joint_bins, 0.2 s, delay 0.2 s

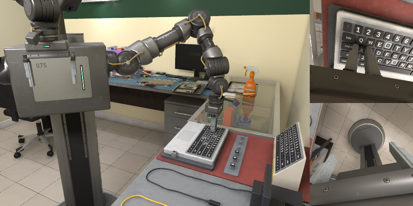R joints 145 4 -93 115 -61 48 -147, 317 2 1139, 0 0 -100, 0 -100 0, 110. L joints 13 120 -59 118 -40 8 -30, 208 634 847, 0 -1 -100, 74 -68 0, 14. Torso joints 655. Base. Camera 1048 125 1304, -91 25 -33, 26 96 -1

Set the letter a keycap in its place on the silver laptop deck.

128 128 128 128 128 128 128 255 128 128 127 128 128 128 128 68 128 128 128 128
